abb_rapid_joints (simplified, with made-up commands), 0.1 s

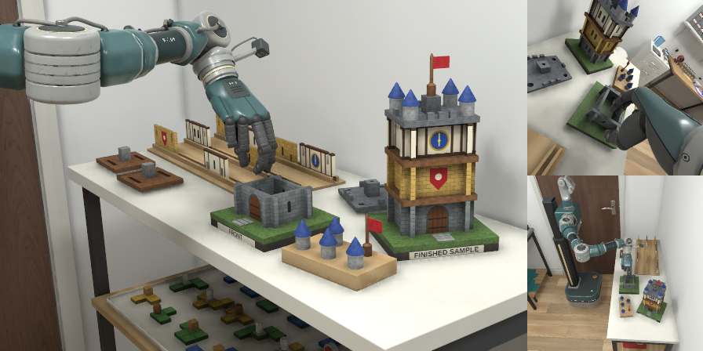R joints 78 61 -81 90 50 -106 115, 550 -426 98, 2 -2 -100, -1 -100 2, 36, tips 15 21 124, 24 72 126, 6 72 125, -10 41 62, -22 40 56. Torso joints 614. Base. Camera -111 -1461 438, 53 80 -28, 83 -56 -4
MoveAbsJ [78.3,60.6,-80.6,90.0,49.6,-106.2,115.0], v10, fine, tool0;
g_MoveTo 36.1;
Set_thumb [14.9,20.7,123.9];
Set_index [23.7,71.8,125.6];
Set_middle [6.3,71.9,125.2];
Set_ring [-10.1,40.6,62.3];
Set_little [-21.9,39.8,56.2];
Set_torso [613.8];
Set_base [0.0,0.0,0.0];

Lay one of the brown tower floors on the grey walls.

MoveAbsJ [77.9,60.5,-80.4,96.5,49.1,-106.5,114.2], v300, fine, tool0;
g_MoveTo 36.3;
Set_thumb [15.0,20.4,123.9];
Set_index [23.9,72.4,125.6];
Set_middle [6.3,72.0,125.2];
Set_ring [-10.1,40.3,63.6];
Set_little [-21.8,40.1,57.7];
